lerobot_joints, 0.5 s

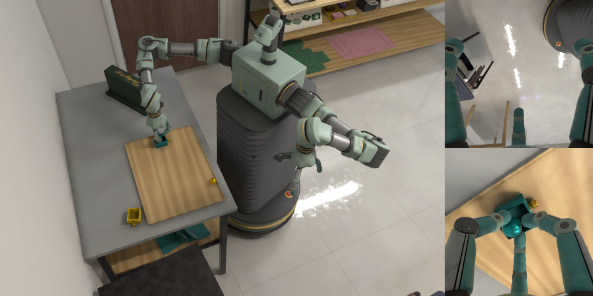R joints 95 47 -104 109 -115 95 112, 457 -231 60, -6 3 -100, -16 99 4, 22, tips 0 -21 147, 12 6 143, -20 13 147. L joints 147 79 -110 117 -134 161 -119, 300 428 309, 0 0 -100, 0 -100 0, 142, tips 0 82 147, 71 -41 147, -71 -41 147. Torso joints 287. Base. Camera 1040 835 1467, -42 -46 -79, -75 67 1
{"right_j1.pos": 95.1, "right_j2.pos": 46.9, "right_j3.pos": -103.8, "right_j4.pos": 108.7, "right_j5.pos": -115.0, "right_j6.pos": 95.3, "right_j7.pos": 112.4, "right_grip.pos": 16, "right_thumb_x.pos": 0.0, "right_thumb_y.pos": -20.8, "right_thumb_z.pos": 147.0, "right_index_x.pos": 11.6, "right_index_y.pos": 6.2, "right_index_z.pos": 143.3, "right_middle_x.pos": -19.6, "right_middle_y.pos": 13.5, "right_middle_z.pos": 147.3, "left_j1.pos": 147.2, "left_j2.pos": 79.2, "left_j3.pos": -109.6, "left_j4.pos": 116.8, "left_j5.pos": -133.7, "left_j6.pos": 160.6, "left_j7.pos": -118.6, "left_grip.pos": 100, "left_thumb_x.pos": 0.0, "left_thumb_y.pos": 82.0, "left_thumb_z.pos": 146.6, "left_index_x.pos": 71.1, "left_index_y.pos": -41.0, "left_index_z.pos": 146.5, "left_middle_x.pos": -71.1, "left_middle_y.pos": -41.0, "left_middle_z.pos": 146.5, "t1.pos": 287.1, "forward.pos": 0.0, "left.pos": 0.0, "turn_left.pos": 0.0}

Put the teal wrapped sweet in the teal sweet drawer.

{"right_j1.pos": 94.9, "right_j2.pos": 46.6, "right_j3.pos": -103.8, "right_j4.pos": 108.6, "right_j5.pos": -115.1, "right_j6.pos": 95.2, "right_j7.pos": 112.7, "right_grip.pos": 18, "right_thumb_x.pos": 0.0, "right_thumb_y.pos": -23.3, "right_thumb_z.pos": 146.8, "right_index_x.pos": 13.6, "right_index_y.pos": 7.7, "right_index_z.pos": 143.3, "right_middle_x.pos": -21.3, "right_middle_y.pos": 14.7, "right_middle_z.pos": 147.4, "left_j1.pos": 147.2, "left_j2.pos": 79.2, "left_j3.pos": -109.7, "left_j4.pos": 116.8, "left_j5.pos": -133.7, "left_j6.pos": 160.6, "left_j7.pos": -118.6, "left_grip.pos": 100, "left_thumb_x.pos": 0.0, "left_thumb_y.pos": 82.0, "left_thumb_z.pos": 146.6, "left_index_x.pos": 71.1, "left_index_y.pos": -41.1, "left_index_z.pos": 146.5, "left_middle_x.pos": -71.1, "left_middle_y.pos": -41.0, "left_middle_z.pos": 146.5, "t1.pos": 287.1, "forward.pos": -0.1, "left.pos": 0.1, "turn_left.pos": 0.0}
